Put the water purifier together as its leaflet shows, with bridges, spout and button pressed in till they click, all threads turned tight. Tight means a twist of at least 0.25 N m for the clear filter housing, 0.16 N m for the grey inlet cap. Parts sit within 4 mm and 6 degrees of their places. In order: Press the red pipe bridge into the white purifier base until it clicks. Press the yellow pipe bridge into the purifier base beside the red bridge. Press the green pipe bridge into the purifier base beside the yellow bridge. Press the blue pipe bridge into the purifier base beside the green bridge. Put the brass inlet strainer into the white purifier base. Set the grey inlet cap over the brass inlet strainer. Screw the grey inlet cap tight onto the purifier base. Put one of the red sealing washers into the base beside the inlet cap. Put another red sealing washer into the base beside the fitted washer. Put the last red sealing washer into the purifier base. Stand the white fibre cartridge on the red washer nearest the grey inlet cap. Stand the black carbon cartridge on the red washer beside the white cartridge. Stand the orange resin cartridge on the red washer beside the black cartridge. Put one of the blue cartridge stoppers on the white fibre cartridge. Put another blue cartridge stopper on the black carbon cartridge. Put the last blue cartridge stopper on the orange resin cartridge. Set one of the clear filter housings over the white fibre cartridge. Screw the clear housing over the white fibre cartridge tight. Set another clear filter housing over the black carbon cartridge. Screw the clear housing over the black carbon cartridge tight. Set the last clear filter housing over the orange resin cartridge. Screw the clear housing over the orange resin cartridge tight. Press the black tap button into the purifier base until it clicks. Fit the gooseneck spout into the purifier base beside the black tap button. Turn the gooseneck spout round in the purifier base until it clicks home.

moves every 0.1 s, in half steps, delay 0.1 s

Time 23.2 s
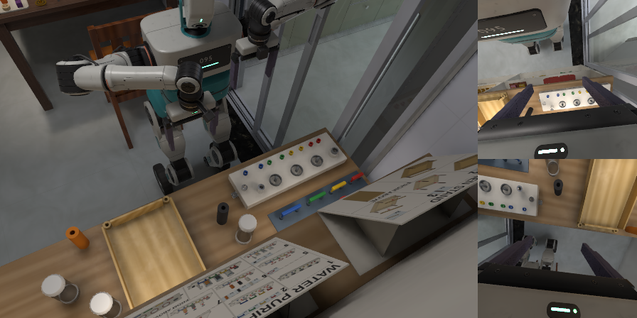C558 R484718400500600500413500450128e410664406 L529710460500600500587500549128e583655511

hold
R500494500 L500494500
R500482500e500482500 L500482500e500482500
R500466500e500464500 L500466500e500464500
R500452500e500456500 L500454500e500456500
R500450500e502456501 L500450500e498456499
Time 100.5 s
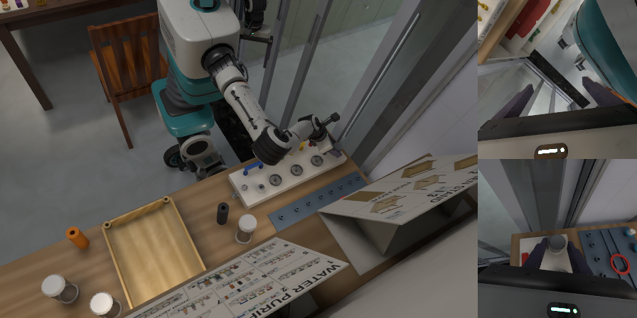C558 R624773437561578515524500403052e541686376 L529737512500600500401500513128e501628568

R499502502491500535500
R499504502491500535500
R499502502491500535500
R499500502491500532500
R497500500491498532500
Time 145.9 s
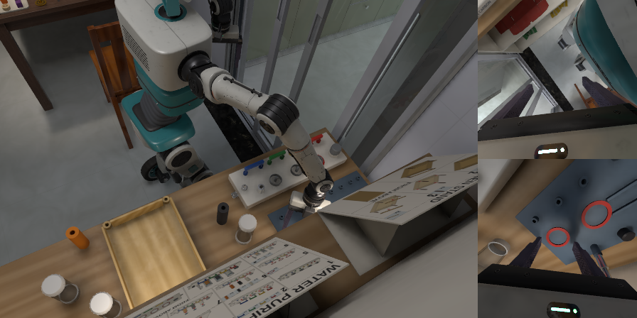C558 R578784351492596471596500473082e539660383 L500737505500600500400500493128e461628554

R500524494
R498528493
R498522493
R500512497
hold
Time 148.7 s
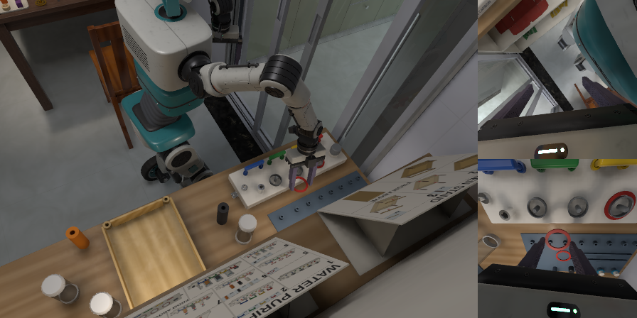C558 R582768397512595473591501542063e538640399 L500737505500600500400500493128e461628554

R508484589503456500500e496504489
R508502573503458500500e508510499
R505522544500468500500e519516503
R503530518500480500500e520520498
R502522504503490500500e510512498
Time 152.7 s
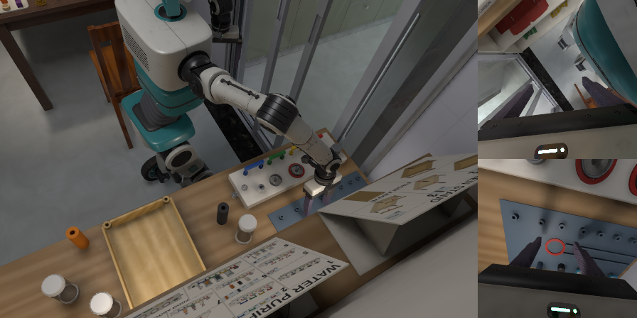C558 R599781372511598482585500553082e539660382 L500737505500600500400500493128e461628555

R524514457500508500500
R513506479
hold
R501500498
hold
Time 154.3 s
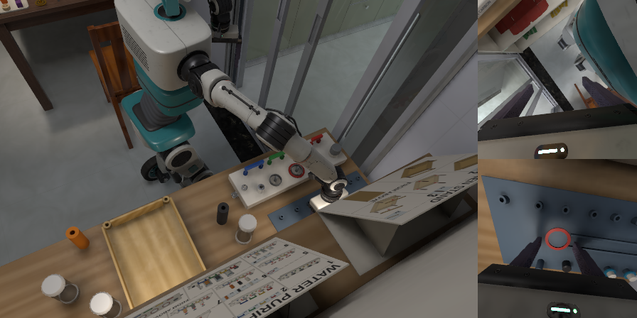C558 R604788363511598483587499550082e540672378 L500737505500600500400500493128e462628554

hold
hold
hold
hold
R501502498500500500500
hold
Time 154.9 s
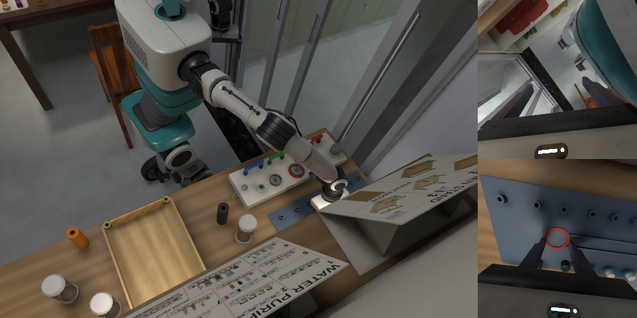C558 R604788363511598483587498550060e541673378 L500738505500600500400500493128e462628554

hold
hold
R500500500
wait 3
R500500500500500500523
hold
hold
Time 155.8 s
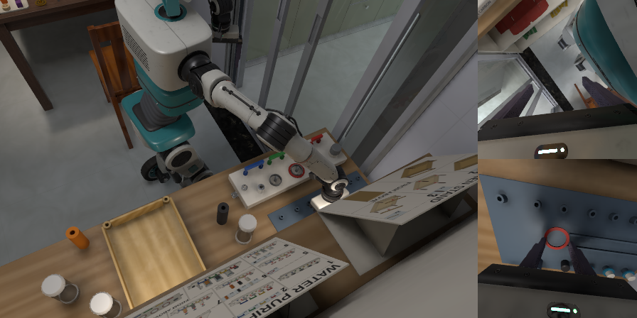C558 R604788363511598483587498550060e540672378 L500737505500600500400500493128e461628554

hold
hold
hold
hold
R497498500
R491496498499502504500
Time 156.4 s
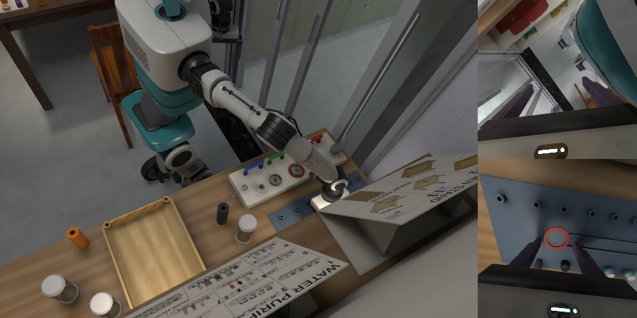C558 R604788363511598483587498550083e540672378 L500737505500600500400500493128e461628554

R490490497498502506500
R493486499499502504500
R496488502
hold
hold
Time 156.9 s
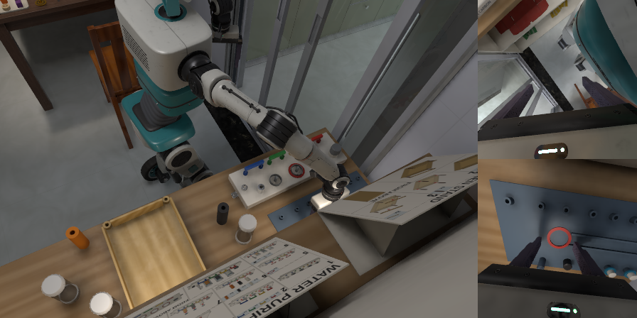C558 R603785363508598482587501549083e540670379 L500737505500600500400500493128e461628554

hold
R500500500
R500498500
R503494503500500497500
R505490504500498497500
hold
R501496498
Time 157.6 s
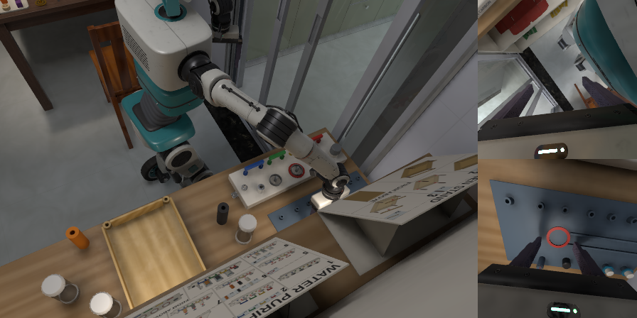C558 R603784364510598482587500549083e540669379 L500737505500600500400500493128e461628554

hold
hold
R501512498
R501524498501500498500
R503530497
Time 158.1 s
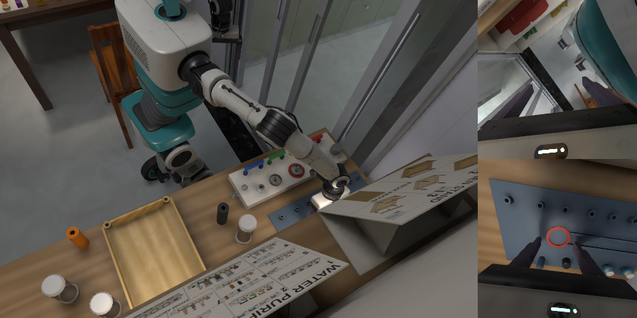C558 R603785363510598483587500549083e540669379 L500737505500600500400500493128e461628554

R503524497
R501514498
R500512497500502500477
hold
hold
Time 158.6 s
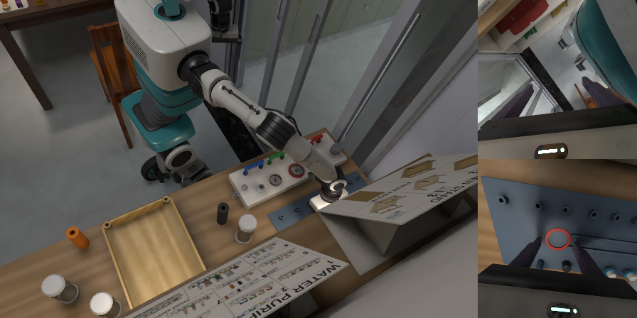C558 R604788363511598483587498549082e540672378 L500737505501600500400500493128e461628554

R497512497499500504500
hold
hold
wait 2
R501502498500500500500
hold
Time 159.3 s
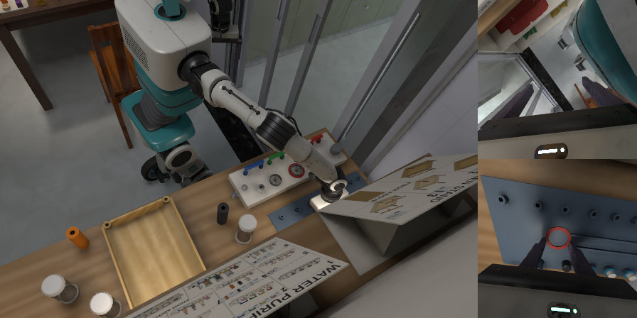C558 R604788363511598483587498549059e541672378 L500737505500600500400500493128e462628554

hold
hold
R500500500
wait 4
R500500500500500500523
hold
hold
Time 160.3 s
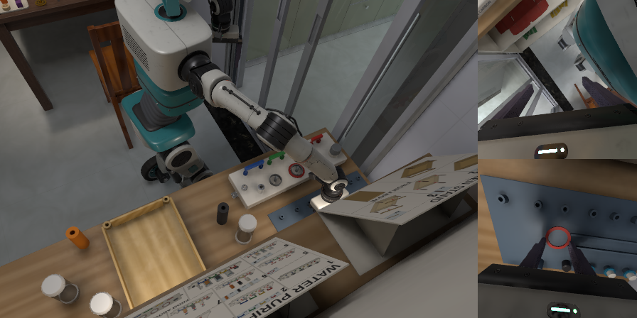C558 R604788363511598483587498549059e540672378 L500737505500600500400500493128e461628554

hold
hold
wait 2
R494496500499500504500
R493490502
R494486500499500504500
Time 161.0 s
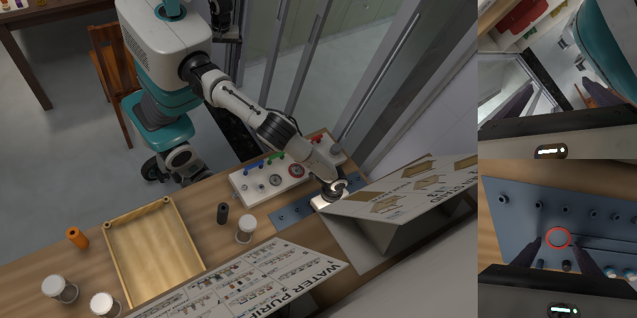C558 R604788363510598483587499549082e541672378 L500737505500600500400500493128e461628554

R496488502
hold
hold
hold
hold
R502494501500500497500
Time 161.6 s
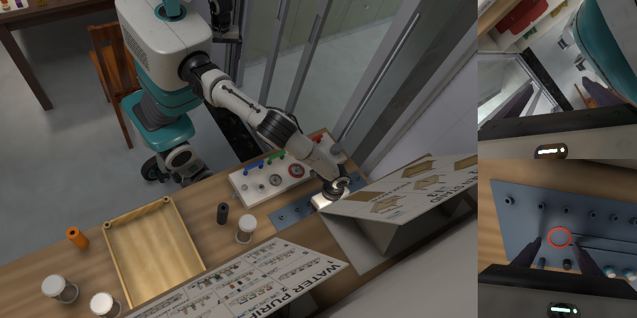C558 R603785363508598483587501549082e540670379 L500737505500600500400500493128e461628554

R502488501
R502490501
hold
R500500500
hold
R500502500
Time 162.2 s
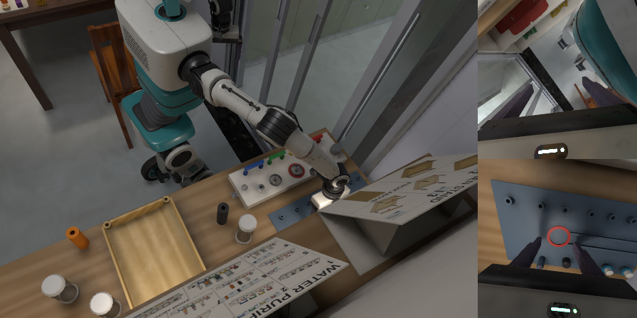C558 R603784364510598482587500549082e540668379 L500737505500600500400500493128e461628554

R502512501
R503524503
R503528500501502498500
R504524498
R501514498500500500500
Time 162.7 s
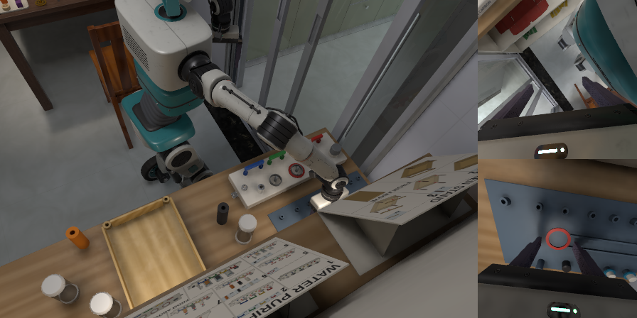C558 R603788364510598483587500549082e541672379 L500738505500600500400500493128e461628554

R501512498499500502478
hold
hold
hold
hold
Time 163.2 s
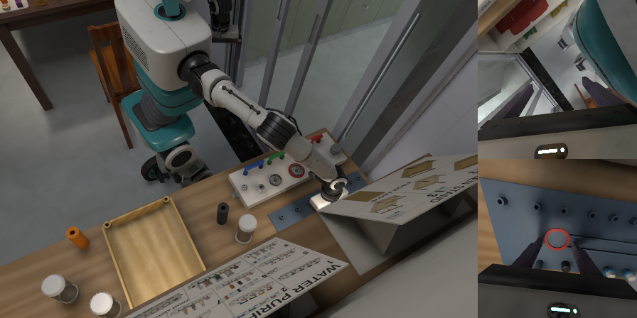C558 R604788364511598483587499549068e541672379 L500738505500600500400500493128e462628554

hold
hold
hold
R501502498500500500500
hold
hold
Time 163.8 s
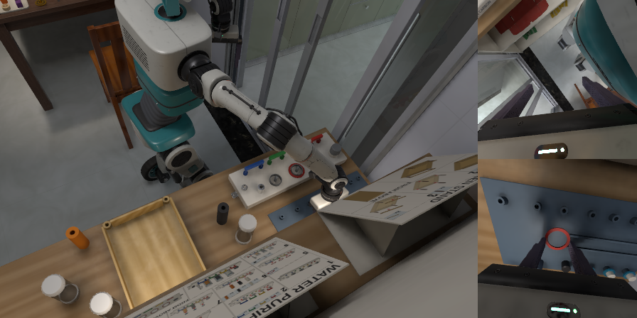C558 R604788364511598483587499549060e541672379 L500738505500600500400500493128e461628554

hold
R500504500500500500522
hold
hold
hold
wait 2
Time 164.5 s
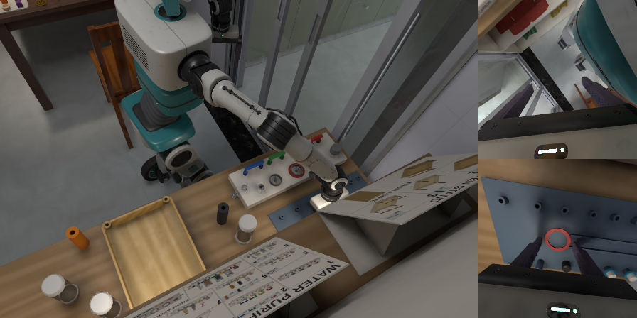C558 R604788363511598482587499549082e541672379 L500737505500600500400500493128e461628554

hold
R500500500500500503500
R496494499
R493488499500500503500
R493482499
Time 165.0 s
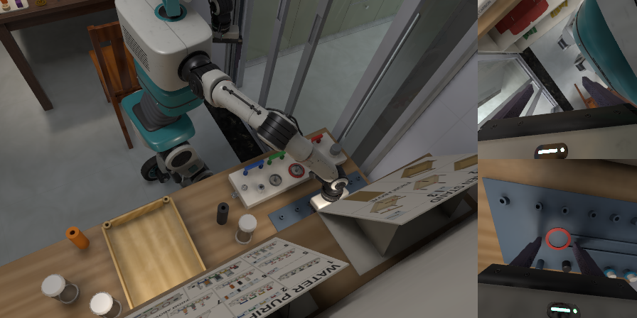C558 R603788363510598483587500549082e541672379 L500738505500600500400500493128e461628554

R496486499
hold
hold
hold
hold
R500496500500490500500
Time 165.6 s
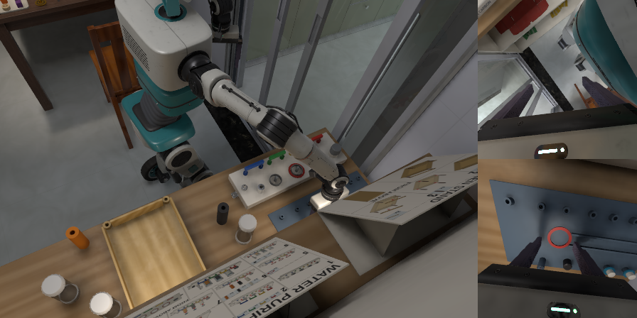C558 R603785363509598483587500549082e540669379 L500737505500600500400500493128e461628554

R502490501500478500500
R504484501497464497500
R503480500495454496500
R502478501497442495500
R503480503498434496500
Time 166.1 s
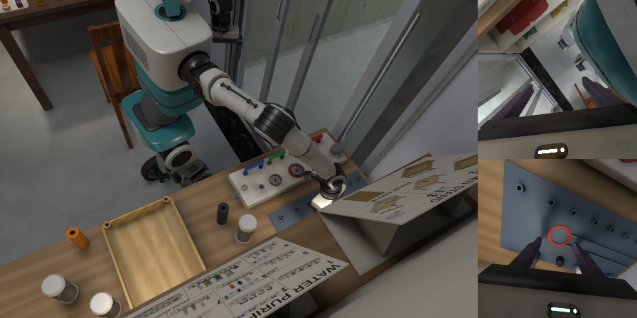C558 R603781363516597484568500573082e538665379 L500737505500600500400500493128e461628554

R503494505497432495500
R500508506497434495500
R498516506498442496500
R498518506498450496500
R499514504500464497500
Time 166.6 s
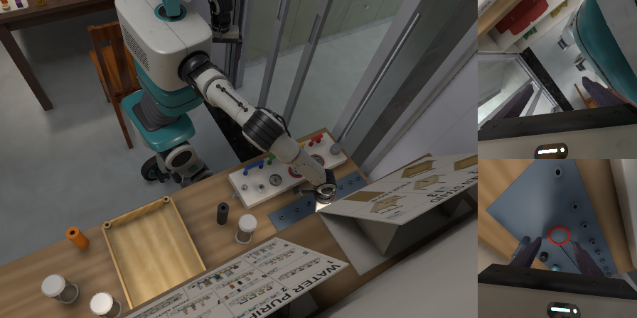C558 R603782365527596496516500599082e531665374 L500737505500600500400500493128e462628555

R500510503500478497500
R499506502500488497500
R499502502500496500500
hold
hold
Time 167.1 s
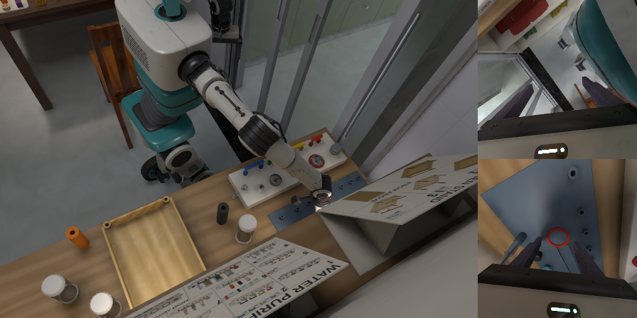C558 R603784365529596500500500600082e529668372 L500737505500600500400500493128e461628555

hold
hold
R503512500
R507524501
R507528501
R508524499
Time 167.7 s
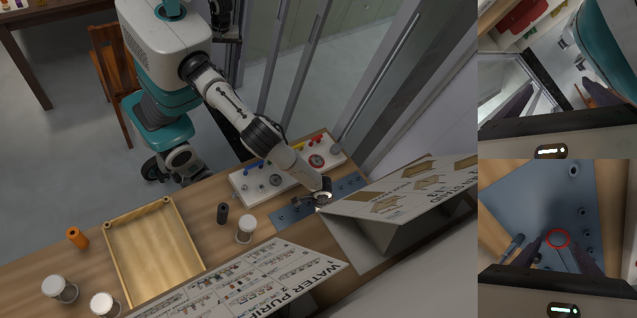C558 R604787366529596500501500600082e530670372 L500737505500600500400500493128e461628554

hold
hold
hold
R501506498500500500478
hold
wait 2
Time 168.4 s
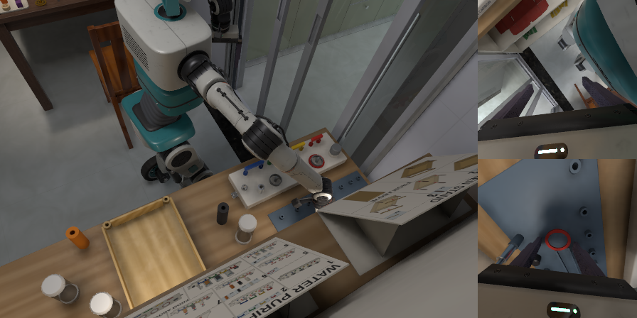C558 R605789366529596500501500600074e531673372 L500737505500600500400500493128e461628554

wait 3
R503506497500502500496
hold
hold
R501486498501500498500
R496466505501496498500
R476458522500482500500
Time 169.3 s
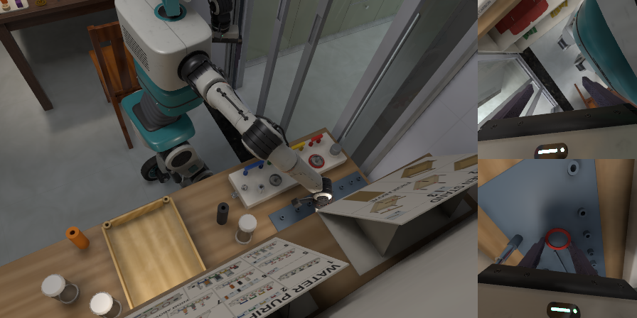C558 R605788366529596500500500600063e531672372 L500738505500600500400500493128e461628554

R455460543500464500500
R441464557500452500500
R430466564502444501500
R423464568502440501500e434474485
R423464571502440501500e434482485
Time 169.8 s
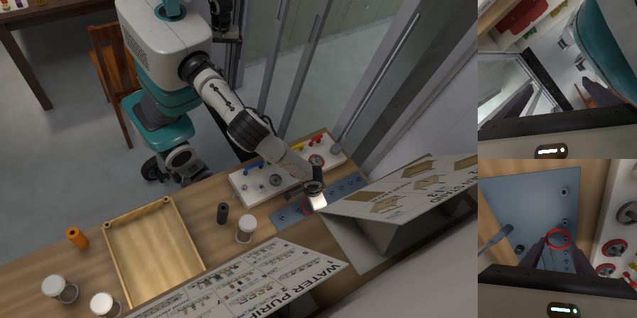C558 R592777377528595510466501594063e519661370 L500737505500600500400500493128e462628554

R424464570502440501500
R423464568502440501500
R423466568500440503500
R427470564500442503500
R443490548502446501500
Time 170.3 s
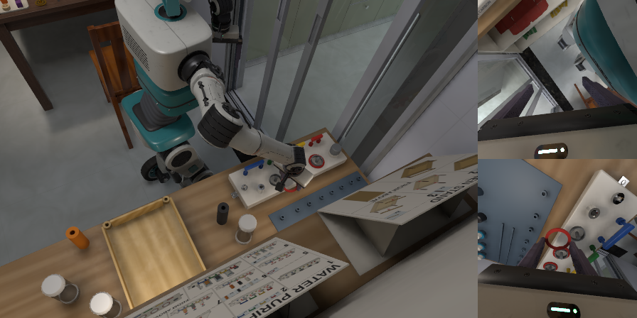C558 R572767396519596523421501561063e503655368 L500737505500600500400500493128e462628554

R463512531502454501500
R480526517502466501500
R492528506502478501500
R497518500500490500500
hold
